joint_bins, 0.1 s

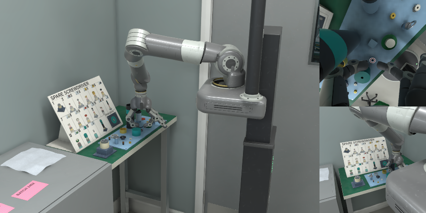R joints -17 76 -53 103 66 60 63, 536 -211 25, 0 0 -100, -92 -38 0, 20, tips 0 -23 158, 30 125 157, 0 21 160, -30 125 157. Torso joints 852. Base. Camera -199 1776 899, 29 -90 -34, -95 -30 0

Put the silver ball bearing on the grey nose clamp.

129 130 129 127 130 127 128 34 128 128 128 128 128 128 128 128 128 128 128 128 128 128 128 128
